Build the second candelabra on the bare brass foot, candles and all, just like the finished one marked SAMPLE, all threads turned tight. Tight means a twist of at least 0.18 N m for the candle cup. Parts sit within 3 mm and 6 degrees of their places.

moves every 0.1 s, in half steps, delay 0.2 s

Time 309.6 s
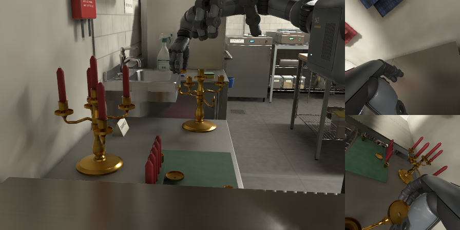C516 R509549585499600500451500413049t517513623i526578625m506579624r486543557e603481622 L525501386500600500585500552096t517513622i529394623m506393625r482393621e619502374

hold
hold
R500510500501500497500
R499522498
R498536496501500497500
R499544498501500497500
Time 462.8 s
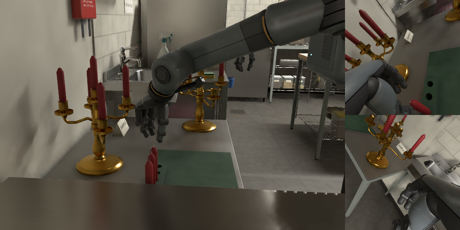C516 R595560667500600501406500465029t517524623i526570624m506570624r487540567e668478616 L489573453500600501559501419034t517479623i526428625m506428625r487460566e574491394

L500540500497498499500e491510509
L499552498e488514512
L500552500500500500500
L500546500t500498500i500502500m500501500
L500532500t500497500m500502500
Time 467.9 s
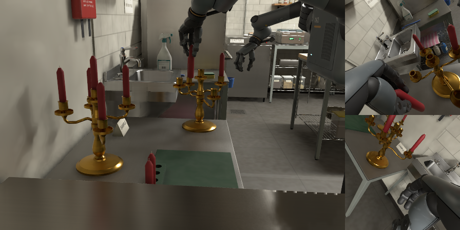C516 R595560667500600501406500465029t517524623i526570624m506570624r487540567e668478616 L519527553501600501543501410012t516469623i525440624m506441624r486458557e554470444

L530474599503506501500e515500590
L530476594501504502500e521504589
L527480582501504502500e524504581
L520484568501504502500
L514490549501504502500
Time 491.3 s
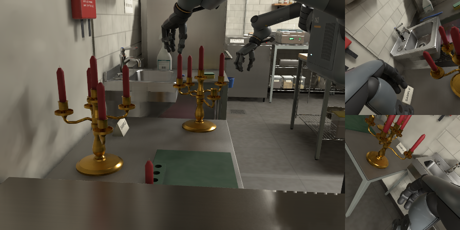C516 R595560667500600501406500465029t517524623i526570624m506570624r487540567e668478616 L502524544499600504559504419034t517479623i526428625m506428625r487460566e554471440

L486518398497500497500
L485520397e527508430
L486522398e531506433
L486524398e532510437
L486526398e534512440
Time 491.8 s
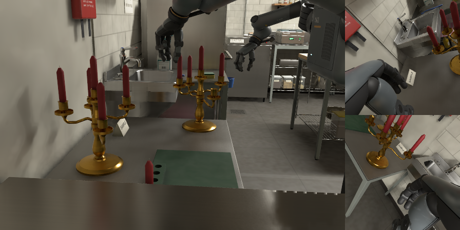C516 R595560667500600501406500465029t517524623i526570624m506570624r487540567e668478616 L498529515500600503559502420034t517479623i526428625m506428625r487460566e560473418

L485526401e535512447
L484528399e535512451
L487532400e535514455
L488532402e533514461
L488534402e531514466
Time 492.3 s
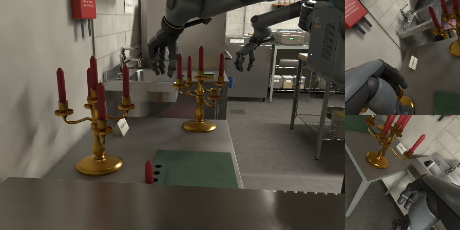C516 R595560667500600501406500465029t517524623i526570624m506570624r487540567e668478616 L494537485500600502559502420034t517479623i526428625m506428625r487460566e571477399

L486536403e527512472
L486542403
L485544406
L487548409
L488552413
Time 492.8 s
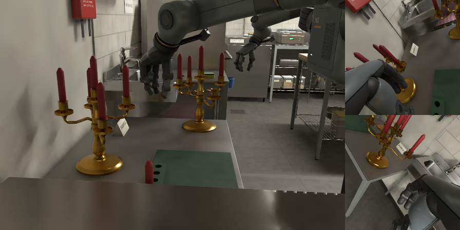C516 R595560667500600501406500465029t517524623i526570624m506570624r487540567e668478616 L491548458500600502560502420034t517479623i526428625m506428625r487460566e579482391

L490560416497500499500
L490566425
L491568442e492524502
L493562461
L497546479
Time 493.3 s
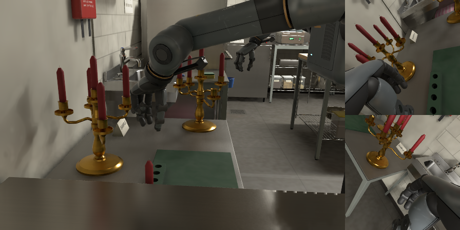C516 R595560667500600501406500465029t517524623i526570624m506570624r487540567e668478616 L488562437500600501559501420034t517479623i526428625m506428625r487460566e580488389

L500534491
L500516496
hold
hold
L499510503
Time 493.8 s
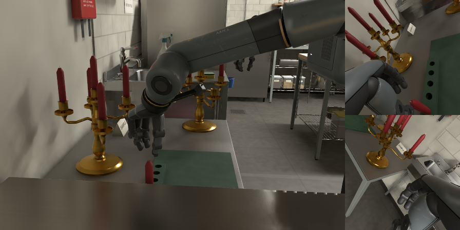C516 R595560667500600501406500465029t517524623i526570624m506570624r487540567e668478616 L487573431500600501559500420034t517479623i526428625m506428625r487460566e579492390

L499524503
L499542503
L500552500
L500552500
L499544498t500499500i500501500m500501499
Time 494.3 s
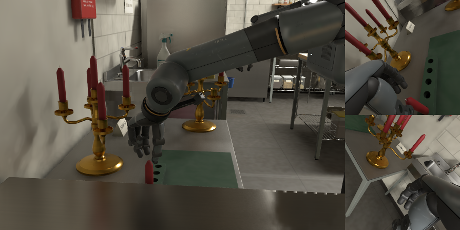C516 R595560667500600501406500465029t517524623i526570624m506570624r487540567e668478616 L487580431500600500559500420034t517479623i526428625m506428625r487460566e578495390

L502532499t500498500e494512505
L500520500i500501500m500501500e495504504
L500510500
hold
hold
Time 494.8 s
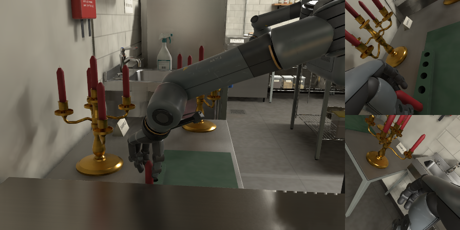C516 R595560667500600501406500465029t517524623i526570624m506570624r487540567e668479616 L487589431500600500559500420031t517477623i526429625m506429625r487460566e575500392

Lt500498500i500503500m500503500
Lt500492500i499509500m500509500
Lt500489500i499512500m500512500
Lt500490500i499506500m500506500
Lt500496500i499505500m500505500
Lt500496498i500503498m500503498
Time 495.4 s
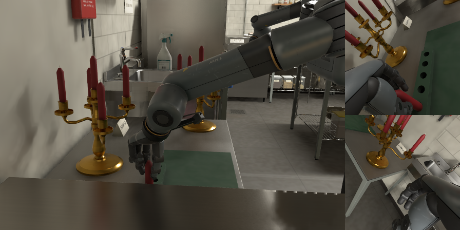C516 R595560667500600501406500465029t517524623i526570624m506570624r487540567e668479616 L487590431500600500559500420016t517470624i525437625m506437625r487460566e575500392

Lt501491497i499506498m500506497r500500498
Lt501485495i499507497m500507496r500500497
Lr500500497
Lt501485495i499508498m500508497r500500497
Lr500500497
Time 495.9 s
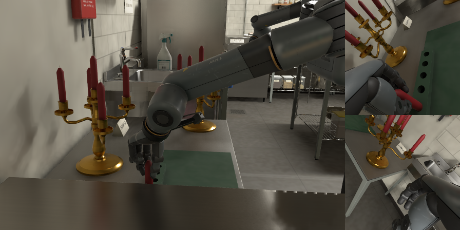C516 R595560667500600501406500465029t517524623i526570624m506570624r487540567e668479616 L487590431500600500559500420012t517468623i525440624m506440624r487460564e575500392

Lr500500497
hold
L500498500r500499497
L500488500
L500476500
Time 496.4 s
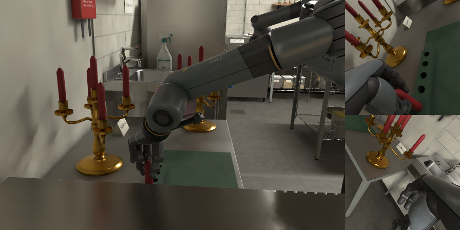C516 R595560667500600501406500465029t517524623i526570624m506570624r487540567e668479616 L487590431500600500559500420011t517468623i525440625m506440625r487460559e575500392

L500460500r500499499
L501444502
L509432520
L518428540r500499499e516454491
L527430563e515452493
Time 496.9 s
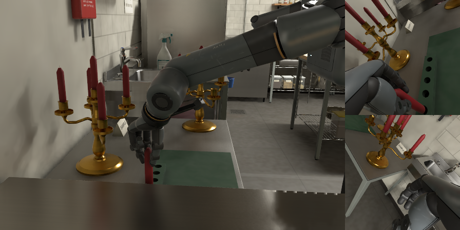C516 R595560667500600501406500465029t517524623i526570624m506570624r487540567e668479616 L488578433500600500560500420011t517468623i525440625m506440625r487458557e578494390

L533438577e512458497
L538448588
L537452589
L538456592
L540460592
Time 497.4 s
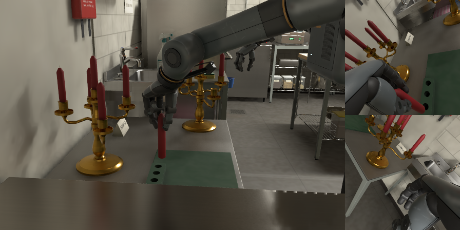C516 R595560667500600501406500465029t517524623i526570624m506570624r487540567e668478616 L495563452500600500559500420011t517468623i525440625m506440625r486457557e581485389

L541464593
L541464593e483484516
L541466593e479484521
L540468596e472488526
L542470595e470492529
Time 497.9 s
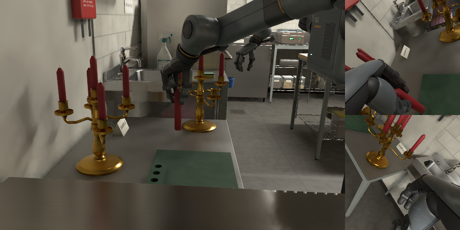C516 R595560667500600501406500465029t517524623i526570624m506570624r487540567e668478616 L507551480500600501559500419011t517468623i525440625m506440625r486457557e577479393

L542470595e466494536
L543472597e462496542
L540472596e459496550
L540472596e459494554
L543474597e460494560
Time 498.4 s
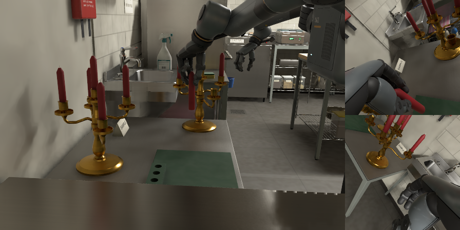C516 R595560667500600501406500465029t517524623i526570624m506570624r487540567e668478616 L518543506500600501559500419011t517468623i525440625m506440625r486457557e567478404

L543474599e461492569
L543476597e464488576
L543476597
L542478595
L541478598
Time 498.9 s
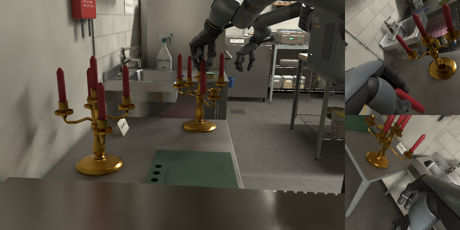C516 R595560667500600501406500465029t517524623i526570624m506570624r487540567e668478616 L530536533501600501559500419011t517468623i525440625m506440625r486457557e557475423

L539480594
L536484583e491488577
L531488567
L522492547
L513498529
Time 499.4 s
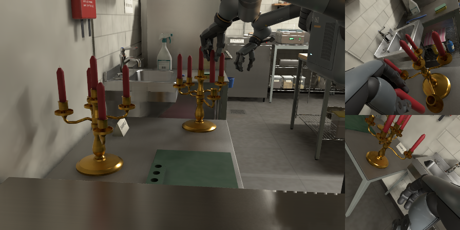C516 R595560667500600501406500465029t517524623i526570624m506570624r487540567e668478616 L540532557501600501559500419011t517468623i525440625m506440625r486457557e553473445

L506500513
L501502502
L499504498
hold
L502502499
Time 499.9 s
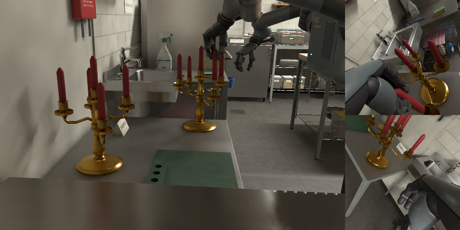C516 R595560667500600501406500465029t517524623i526570624m506570624r487540567e668478616 L542532561501600501559501419011t517468623i525440625m506440625r486457557e553473449

hold
hold
hold
L499508498503500501500
L501516497507500501500
L501524497507500501500
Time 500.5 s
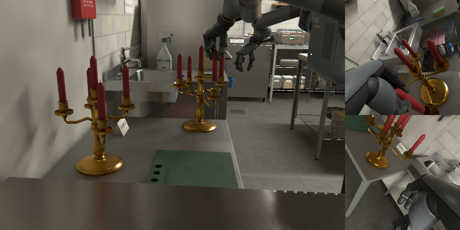C516 R595560667500600501406500465029t517524623i526570624m506570624r487540567e668478616 L542532561501600501559501419011t517468623i525440625m506440625r486457557e553474449

L501528497
L502526499
L502520499501500502500
L500510500t502486496i499508497
hold
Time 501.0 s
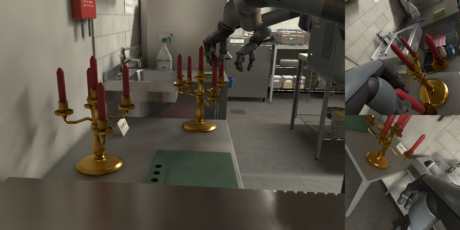C516 R595560667500600501406500465029t517524623i526570624m506570624r487540567e668478616 L542539561500600505559504420011t517468623i525440625m506440625r486457557e551479448

hold
hold
L502500499499500498500
L503500501
L501502502
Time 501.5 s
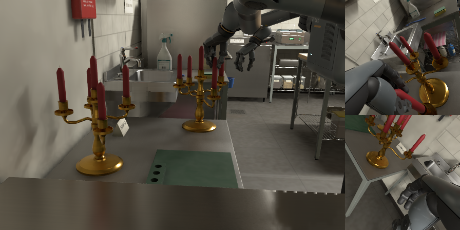C516 R595560667500600501406500465029t517524623i526570624m506570624r487540567e668478616 L542540561499600506559505419011t517468623i525440625m506440625r486457557e551479448

L500506500
L502510499e501498502
L502510499
hold
hold
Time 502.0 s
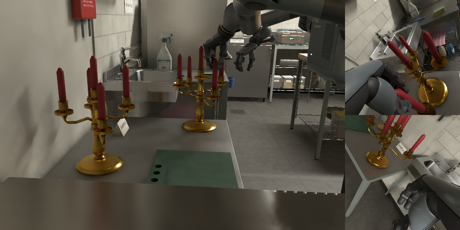C516 R595560667500600501406500465029t517524623i526570624m506570624r487540567e668478616 L542542561500600505559504419011t517468623i525440625m506440625r486457557e551479448

hold
L499510498
L499520498
L500520500
L500516500t501489497i500506498m500505498
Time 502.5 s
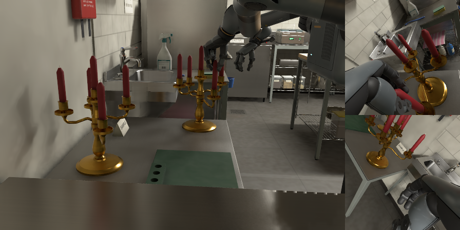C516 R595560667500600501406500465029t517524623i526570624m506570624r487540567e668478616 L542544561500600505559504419011t517468623i525440625m506440625r486457557e551481448

Lt500496499i500502499m500502499
Lt500501500i500499500m500499500
Lt500501500i500499500m500499500
L500502500t500502500i500498500m500498500
Lt500502500i500498500m500498500
Lt500506500i501493500m500493500r500501502
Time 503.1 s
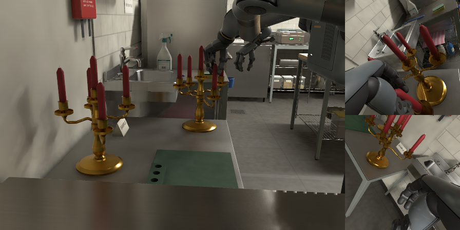C516 R595560667500600501406500465029t517524623i526570624m506570624r487540567e668478616 L542546561500600505559504419015t517470623i525439625m506438625r486457557e551482449

Lt500506500i501492500m500492500r500501505
Lt500504500m500494500r500501505
Lr500501506
Lr500501505
Lr500501504
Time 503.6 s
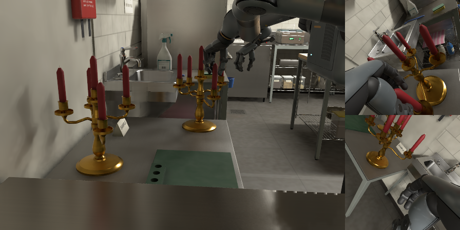C516 R595560667500600501406500465029t517524623i526570624m506570624r487540567e668478616 L542546561500600505559504419030t517476623i526430625m506430625r487459561e551482449

hold
Lr500500501
hold
L499498498
L500486500
L500472500
L501452497
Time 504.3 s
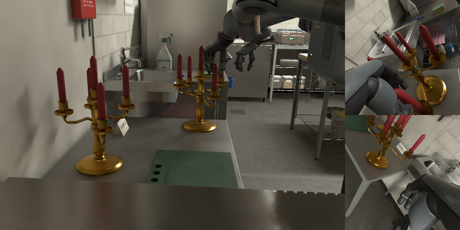C516 R595560667500600501406500465029t517524623i526570624m506570624r487540567e668478616 L542546561500600505559504419030t517477623i526430625m506430625r487460566e551482449

L498436492498504501500
L491432467498510501500e513454461
L481436434500514500500
L474452411500514500500
L470468397497514499500
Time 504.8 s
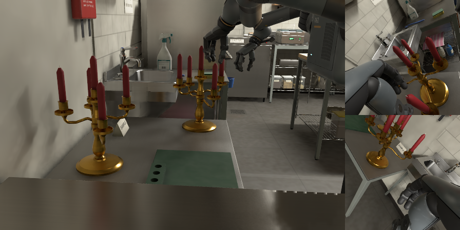C516 R595560668500600501406500465029t517524623i526570624m506570624r487540567e668478616 L541531556499600505555504417030t517477623i526430625m506430625r487460566e554473439

L468480398497516499500
L468488398499516498500e537498408
L468492398499514498500
L469494395497514499500
L469498393497514499500
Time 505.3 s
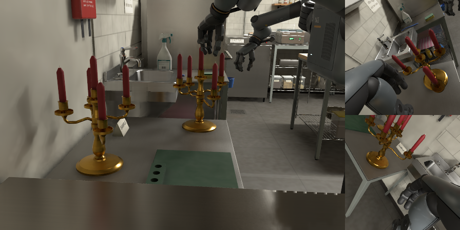C516 R595560667500600501406500465029t517524623i526570624m506570624r487540567e668478616 L533524529500600505543504410030t517477623i526430625m506430625r487460566e563472414

L469502393497514499500
L467506394497514499500e548508442
L467508394497514499500e546506452
L467510394497514499500
L468512396497514499500
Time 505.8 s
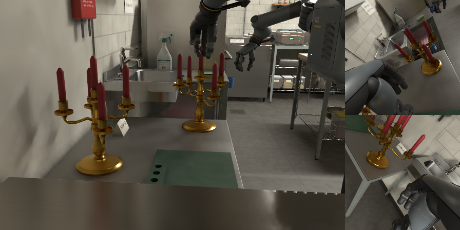C516 R595560667500600501406500465029t517524623i526570624m506570624r487540567e668478616 L524524500500600503531503405030t517477623i526430625m506430625r487460566e576474396

L468516396497512499500
L468518396499512498500
L468522398499514498500
L469526400497514499500e516506488
L468532402497514499500
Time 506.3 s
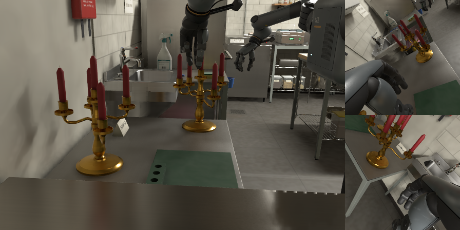C516 R595560667500600501406500465029t517524623i526570624m506570624r487540567e668478616 L515528472500600502519502402030t517477623i526430625m506430625r487460566e585478388

L471538408498516501500
L477546422498514501500
L482546442497512499500
L489540467497508499500
L496532486498504501500
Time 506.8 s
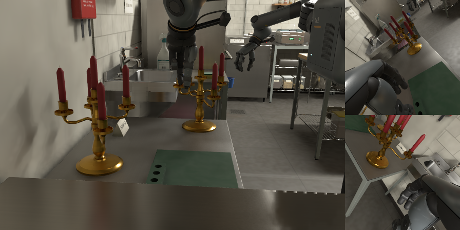C516 R595560667500600501406500465029t517524623i526570624m506570624r487540567e668478616 L508538447500600501506501400030t517477623i526430625m506430625r487460566e586482387

L498516496
hold
L500500500500500500500
hold
hold
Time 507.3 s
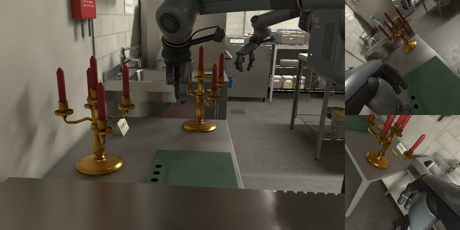C516 R595560667500600501406500465029t517524623i526570624m506570624r487540567e668478616 L507544444500600500503500400030t517477623i526430625m506430625r487460566e585484387

hold
hold
hold
hold
hold
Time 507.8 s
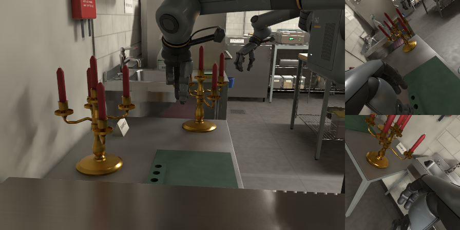C516 R595560667500600501406500465029t517524623i526570624m506570624r487540567e668478616 L507544444500600500503500400030t517477623i526430625m506430625r487460566e585484387

hold
hold
hold
hold
hold
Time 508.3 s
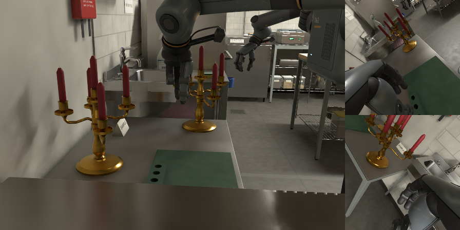C516 R595560667500600501406500465029t517524623i526570624m506570624r487540567e668478616 L507544444500600500503500400030t517477623i526430625m506430625r487460566e585484387

done
